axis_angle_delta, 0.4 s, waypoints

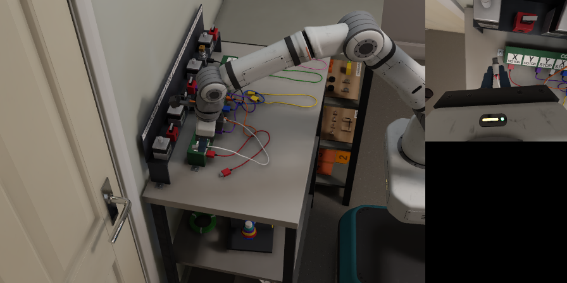R 696 194 120, 17 2 -98, 10 -99 0, 13. Base. Camera 438 1260 1314, 14 -66 -73, -99 -15 -6

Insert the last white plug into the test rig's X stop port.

position: 3.8 -4.5 -0.8; rotation: -0.04 -0.01 -1.00 11.8; gripper: 0.0
base: 0.0 0.0 0.0
